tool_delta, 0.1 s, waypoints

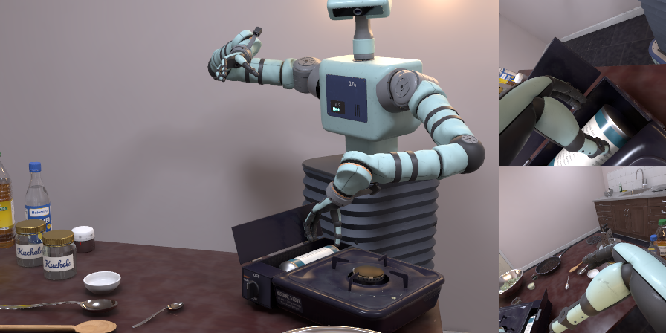R -26 147 1799, 39 47 -79, -90 3 -43, 81, tips 13 -10 103, 18 89 104, 3 90 105. L 184 512 1478, 0 99 -10, 70 -8 -71, 60, tips 13 -2 105, 18 -76 105, 4 -75 105. Camera 615, 0 22 98, 100 -1 0

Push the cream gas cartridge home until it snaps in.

R500500500500500500500 L493507499510496498462t500483500i500524500m500523500
